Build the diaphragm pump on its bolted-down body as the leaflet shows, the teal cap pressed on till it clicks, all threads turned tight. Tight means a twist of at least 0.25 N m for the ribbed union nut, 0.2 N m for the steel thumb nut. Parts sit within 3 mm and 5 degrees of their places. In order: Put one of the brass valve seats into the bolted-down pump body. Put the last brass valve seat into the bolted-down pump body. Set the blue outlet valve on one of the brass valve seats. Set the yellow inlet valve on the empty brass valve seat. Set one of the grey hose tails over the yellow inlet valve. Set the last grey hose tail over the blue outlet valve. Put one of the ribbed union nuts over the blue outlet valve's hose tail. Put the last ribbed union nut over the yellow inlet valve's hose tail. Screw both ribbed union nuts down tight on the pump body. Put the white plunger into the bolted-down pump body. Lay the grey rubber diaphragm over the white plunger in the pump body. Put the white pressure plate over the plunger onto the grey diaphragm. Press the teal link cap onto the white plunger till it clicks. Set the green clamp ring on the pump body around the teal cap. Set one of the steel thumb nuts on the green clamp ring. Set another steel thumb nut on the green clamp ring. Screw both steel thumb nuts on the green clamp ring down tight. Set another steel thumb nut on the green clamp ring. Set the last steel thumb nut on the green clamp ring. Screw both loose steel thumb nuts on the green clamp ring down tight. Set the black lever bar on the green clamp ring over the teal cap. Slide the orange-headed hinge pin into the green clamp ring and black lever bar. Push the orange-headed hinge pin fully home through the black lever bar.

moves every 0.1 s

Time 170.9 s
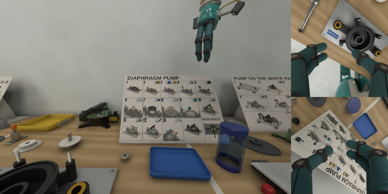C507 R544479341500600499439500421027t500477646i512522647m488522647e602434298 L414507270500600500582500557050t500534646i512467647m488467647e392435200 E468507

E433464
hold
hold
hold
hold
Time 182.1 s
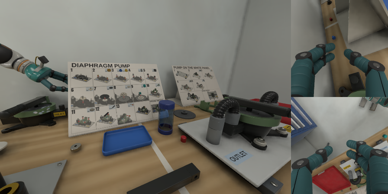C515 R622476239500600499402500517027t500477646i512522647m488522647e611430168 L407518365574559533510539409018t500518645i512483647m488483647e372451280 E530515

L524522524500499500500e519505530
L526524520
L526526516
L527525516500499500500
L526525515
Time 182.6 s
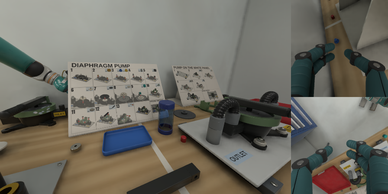C515 R622476239500600499402500517027t500477646i512522647m488522647e611430168 L421532377574559533511539408019t500518645i512483647m488483647e383456295 E530515

L525524513
L520519511
L514513508
L507506504
L502502501
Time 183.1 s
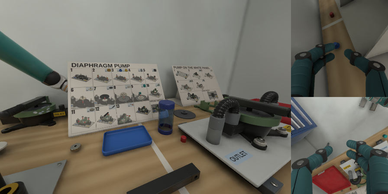C515 R622476240500600499402500517027t500477646i512522647m488522647e611430168 L431540382574559534511539409019t500518645i512483647m488483647e389462302 E530515

hold
hold
L501500501
L502501502
L503502503
L504503503
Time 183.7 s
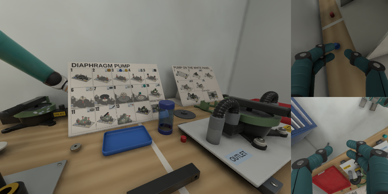C515 R622476239500600499402500517027t500477646i512522647m488522647e611430168 L432541383573559534511539409019t500518645i512483647m488483647e390463303 E530515

L504503503
L503503503
L503503503
L503502503
L504502503
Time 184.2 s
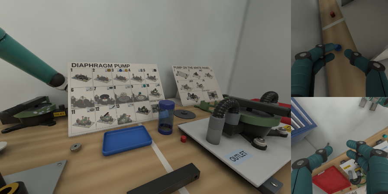C515 R622476240500600499402500517027t500477646i512522647m488522647e611430168 L434542385574559534511539409019t500518645i512483647m488483647e392464305 E530515

L504503503
L504503503
L503503503
L503502504
L504502503
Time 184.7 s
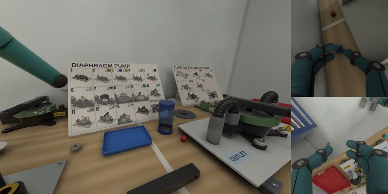C515 R622476240500600499402500517027t500477646i512522647m488522647e611430168 L435544386573559534511539409019t500518645i512483647m488483647e394466306 E530515

L504503503
L503503503
L503502503
L504502503
L503502503
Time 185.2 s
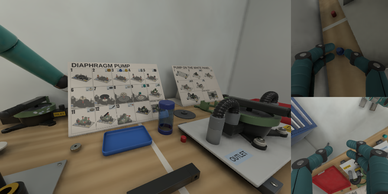C515 R622476240500600499402500517027t500477646i512522647m488522647e611430168 L438545388574559534511539409019t500518645i512483647m488483647e396468307 E530515

hold
hold
hold
L501501500
L502502501
L503504502
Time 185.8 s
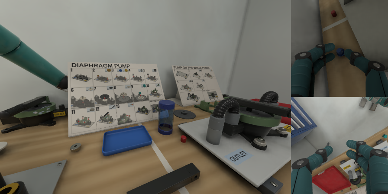C515 R622476239500600499402500517027t500477646i512522647m488522647e611430168 L438546389573559534511539409019t500518645i512483647m488483647e397469308 E530515

L504504502501500500500
L504503502
L504503502
L503504502
L503504502
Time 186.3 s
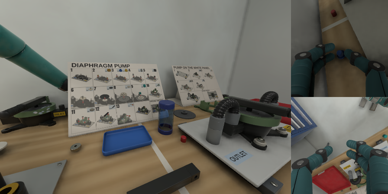C515 R622476240500600499402500517027t500477646i512522647m488522647e611430168 L440548390573559534511540409019t500518645i512483647m488483647e399471309 E530515

L503504501
L504504501
L503503502
hold
hold
Lt500497501i500505500m500505500
